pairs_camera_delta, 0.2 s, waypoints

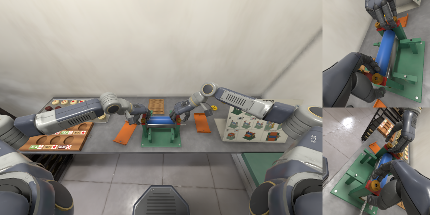R 105 72 620, 0 67 74, -100 2 -2, 40, tips 15 19 125, 24 74 125, 6 74 125, -10 41 66, -22 39 60. L -105 75 618, -1 67 74, -75 49 -44, 40, tips 15 -20 124, 24 -75 126, 7 -74 125, -10 -40 66, -21 -39 59. Base. Head 0 48. Camera 1529, 0 -67 -75

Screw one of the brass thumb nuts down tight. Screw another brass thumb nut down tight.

R: position x=+0 y=-1 z=+0 rotation rx=-0.1 ry=-12.3 rz=-13.8 grip=-1 thumb thumb_x=+0 thumb_y=+1 thumb_z=+0 middle middle_x=+0 middle_y=+0 middle_z=+0 ring ring_x=+0 ring_y=+1 ring_z=+0 little little_x=+0 little_y=+0 little_z=+0 | L: position x=+1 y=+0 z=+0 rotation rx=-0.1 ry=-12.3 rz=-13.8 grip=+1 thumb thumb_x=+0 thumb_y=+0 thumb_z=+0 index index_x=+0 index_y=-1 index_z=+0 middle middle_x=+0 middle_y=+0 middle_z=+0 ring ring_x=+0 ring_y=+0 ring_z=+0 little little_x=+0 little_y=+0 little_z=+0 | base forward=+0 left=+0 turn_left=+0.0
